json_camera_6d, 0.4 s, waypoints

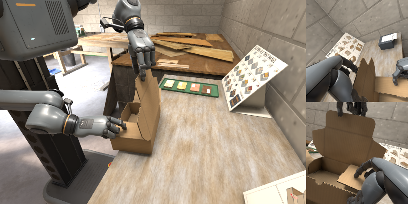R -135 108 539, 47 49 73, 88 -24 -40, 32, tips 17 13 124, 26 79 125, 6 44 69, -13 40 61. L -41 -98 493, 4 88 47, -47 -40 79, 39, tips 17 -9 124, 27 -85 125, 6 -44 75, -13 -40 67. Base. Camera 454, 0 -85 -53
{"right": {"position": [-0.135, 0.108, 0.539], "rotation": [0.019, -0.838, 0.546, 0.881, -0.244, -0.405], "gripper": 0.032, "thumb": [0.017, 0.013, 0.124], "index": [0.026, 0.079, 0.125], "middle": [0.006, 0.044, 0.069], "ring": [-0.013, 0.040, 0.061]}, "left": {"position": [-0.041, -0.098, 0.493], "rotation": [-0.880, 0.257, -0.399, -0.473, -0.396, 0.787], "gripper": 0.039, "thumb": [0.017, -0.009, 0.124], "index": [0.027, -0.085, 0.125], "middle": [0.006, -0.044, 0.075], "ring": [-0.013, -0.040, 0.067]}, "base": [0.000, 0.000, 0.000]}

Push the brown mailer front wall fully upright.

{"right": {"position": [-0.132, 0.118, 0.544], "rotation": [0.095, -0.734, 0.673, 0.868, -0.270, -0.416], "gripper": 0.031, "thumb": [0.017, 0.013, 0.124], "index": [0.026, 0.079, 0.125], "middle": [0.006, 0.044, 0.071], "ring": [-0.013, 0.041, 0.062]}, "left": {"position": [-0.040, -0.096, 0.492], "rotation": [-0.881, 0.251, -0.401, -0.472, -0.402, 0.785], "gripper": 0.039, "thumb": [0.017, -0.009, 0.124], "index": [0.027, -0.084, 0.125], "middle": [0.006, -0.043, 0.075], "ring": [-0.013, -0.040, 0.066]}, "base": [0.000, 0.000, 0.000]}
